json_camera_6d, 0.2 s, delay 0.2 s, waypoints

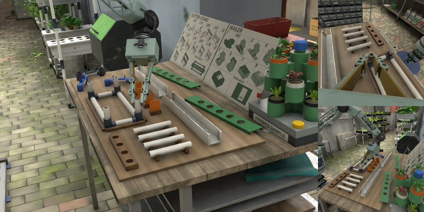R -78 -27 1416, -6 93 -36, -98 0 19, 20. Base. Camera 628, -7 -92 -39
{"arm": {"position": [-0.078, -0.027, 1.416], "rotation": [-0.175, -0.363, -0.915, -0.982, 0.003, 0.187], "gripper": 0.020}, "base": [0.000, 0.000, 0.000]}

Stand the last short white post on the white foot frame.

{"arm": {"position": [-0.078, -0.020, 1.419], "rotation": [-0.169, -0.363, -0.916, -0.983, -0.005, 0.183], "gripper": 0.000}, "base": [0.000, 0.000, 0.000]}
